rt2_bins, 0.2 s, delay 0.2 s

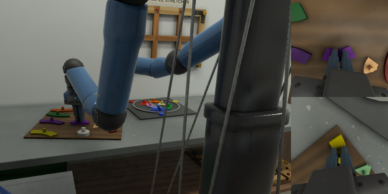R 603 103 33, 1 0 -100, -71 -71 0, 10. L 506 290 35, 18 -11 -98, -49 -87 1, 10. Base. Camera -544 402 409, 90 -35 -26, -35 -94 4

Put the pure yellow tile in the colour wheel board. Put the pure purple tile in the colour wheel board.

0 129 125 142 128 129 133 255 129 125 141 128 128 124 255 128 128 128
